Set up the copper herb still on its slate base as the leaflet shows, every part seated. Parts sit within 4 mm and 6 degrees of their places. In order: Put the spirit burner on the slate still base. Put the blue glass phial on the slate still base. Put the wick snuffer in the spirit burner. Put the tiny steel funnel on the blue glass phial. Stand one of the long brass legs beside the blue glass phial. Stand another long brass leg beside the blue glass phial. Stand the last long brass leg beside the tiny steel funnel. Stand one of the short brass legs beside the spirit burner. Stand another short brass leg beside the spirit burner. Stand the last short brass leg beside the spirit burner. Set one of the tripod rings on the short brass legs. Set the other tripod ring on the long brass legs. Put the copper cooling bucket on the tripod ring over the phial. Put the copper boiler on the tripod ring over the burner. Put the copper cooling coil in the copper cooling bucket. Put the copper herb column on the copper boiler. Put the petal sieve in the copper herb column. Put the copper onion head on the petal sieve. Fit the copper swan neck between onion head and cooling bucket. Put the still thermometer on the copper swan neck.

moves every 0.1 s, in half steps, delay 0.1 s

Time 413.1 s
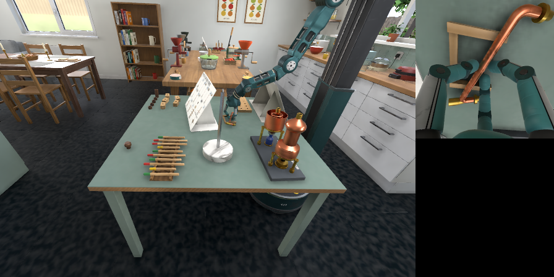C534 R547641524502600500597498477017t500480653i512507652m486508652e620549524

Rt500525486i472484477m529483478
Rt500524486i477487482m522487483
Rt500525486i479488483m521488483
hold
hold
R500492500
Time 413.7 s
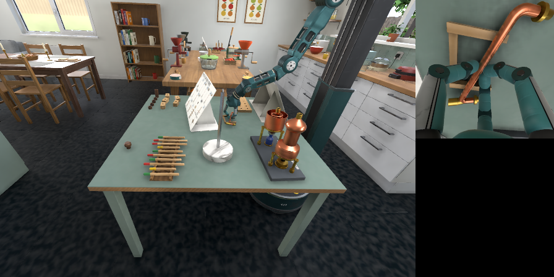C534 R547641524502600500597498477004t500481651i505503647m494503647e620549524

R500484500
R500468500498500501500
R501452498497500503500m521488484
R504430493495500511500
R511416484493500517500
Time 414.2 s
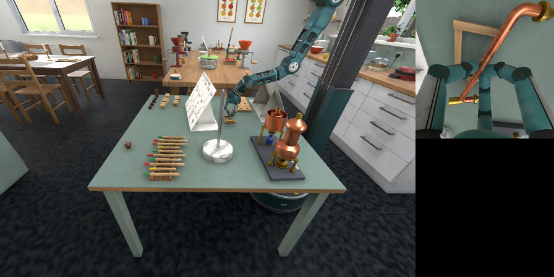C534 R547631524499600498597501477004t500481651i505503647m494503647e627552524

R518408472491502525500
R524406457490502528500
R532412443490500530500
R536422431490500530500
R540432422489500532500
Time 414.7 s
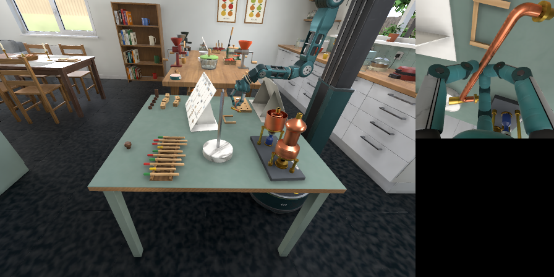C534 R553608512475596491594522475004t500481651i505503647m494503647e649555526

R542440416489502532500
R545448411492502531500
R546452407493500531500
R547456405493500531500
R546458407493500531500
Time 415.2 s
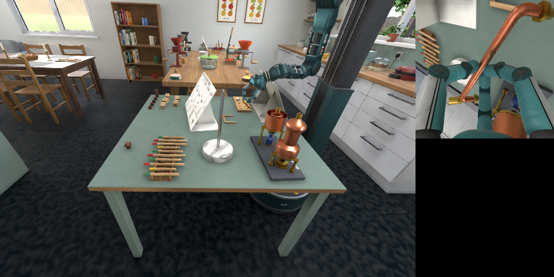C534 R564594489449584485584546472004t500481651i505503647m494503647e660554534

R544458406493500531500
R545458404495500532500
R545458404495500532500
R545458403495500532500
R545460404497500532500
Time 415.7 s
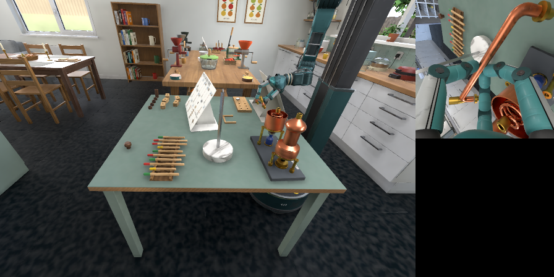C534 R576582463424563482565569469004t500481651i505503647m494503647e652554532

R545460404499502533500
R547460405502502532500
R545458404502502532500
R545460404502500532500
R544460406502500530500
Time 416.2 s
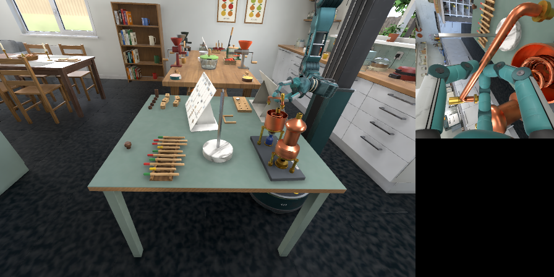C534 R586571441410541484544584469004t500481651i505503647m494503647e649553510

R540468416503500528500
R532478430502500523500
R521492454502500515500
R511500476502500507500
R504504493
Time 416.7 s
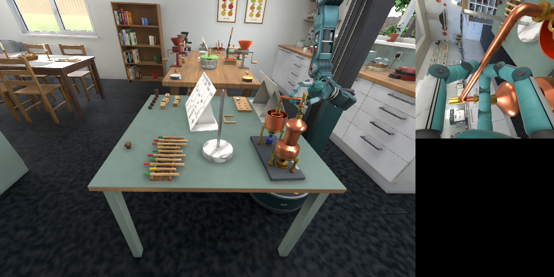C534 R594567425404524485528592471004t500481651i505503647m494503647e651548492

hold
hold
hold
hold
hold
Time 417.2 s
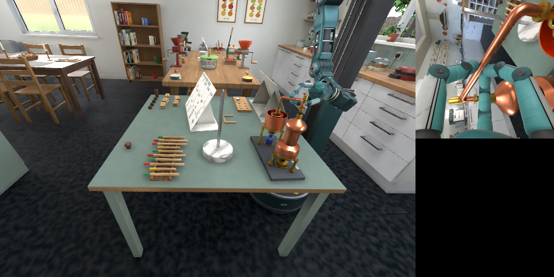C534 R594567425404525485528591471004t500481651i505503647m494503647e652548492

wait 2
R500500500
hold
R500500500
hold
R500502500498500501500
R500504500496498501500
R501506502496498501500
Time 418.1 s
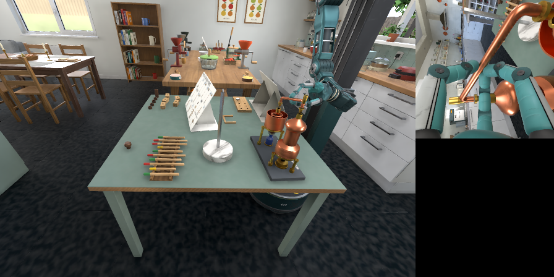C534 R593567425404524484528591470004t500481651i505503647m494503647e651547491

R501510502496496501500
R502512501
R500510500
R500510500
R500510500
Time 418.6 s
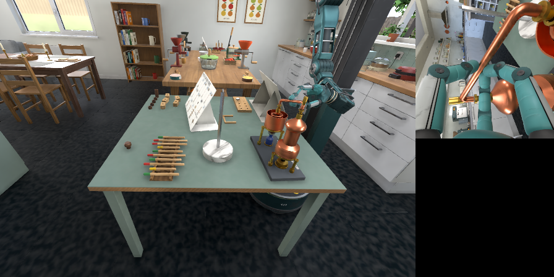C534 R594570425404523482528591469004t500481651i505503647m494503647e652547491

R500510500
R500510500
R500510500
R500510500
hold
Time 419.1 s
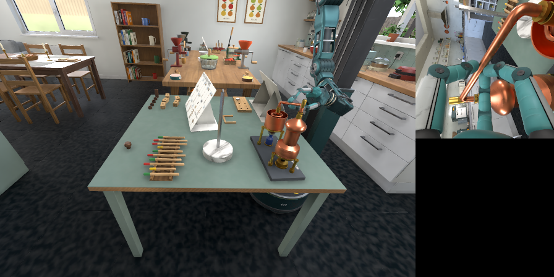C534 R594573425404523482528591469004t500481651i505503647m494503647e652547490

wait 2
R500502500t500522488i482490486m518490486
Rt500510494i496498496m504498496
Rt500496500i513507504m487507504
Rt500491501i519511505m481511505
Rt500490501i519511506m480511506
Ri512507503m488507503
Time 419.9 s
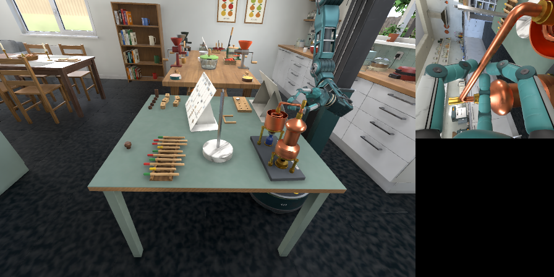C534 R594573425404523482528591469027t500475652i518510651m482510651e652547489

Rt500498500i504502501m496502501
hold
Rt500501500
hold
R506498502
R515496504
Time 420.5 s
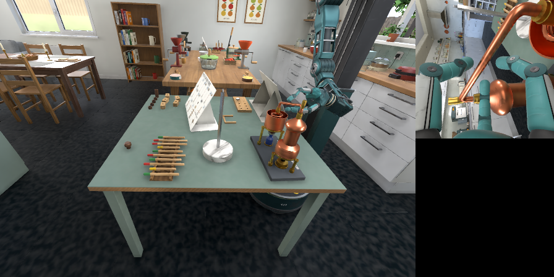C534 R594573425404523482528591469041t500472652i525514653m475514653e652547490

R529492506
R543490510
R545488508
R537492508
R524494504
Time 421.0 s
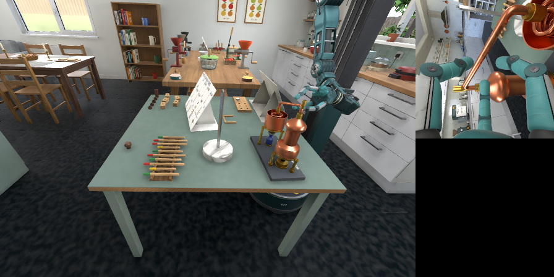C534 R603571427405523482528591469040t500472652i525514653m475514653e655548492

hold
hold
hold
R498494514501506498500
R499490533502512494500t500497500i503501500m498501500
